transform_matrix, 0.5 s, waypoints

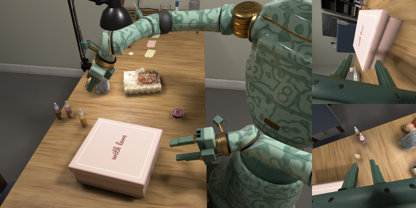R 603 -486 190, 33 -38 -87, -77 -64 -1, 29. L 524 -94 140, 67 -66 -34, -22 26 -94, 56. Camera 867 258 746, -45 -61 -65, -80 60 -1
right matrix: 0.549 -0.770 0.326 0.603 -0.672 -0.638 -0.377 -0.486 0.498 -0.012 -0.867 0.190; gripper: 0.029
left matrix: -0.705 -0.224 0.673 0.524 -0.709 0.259 -0.656 -0.094 -0.027 -0.939 -0.342 0.140; gripper: 0.056

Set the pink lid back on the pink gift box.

left matrix: -0.705 -0.225 0.673 0.524 -0.709 0.260 -0.656 -0.093 -0.028 -0.939 -0.343 0.141
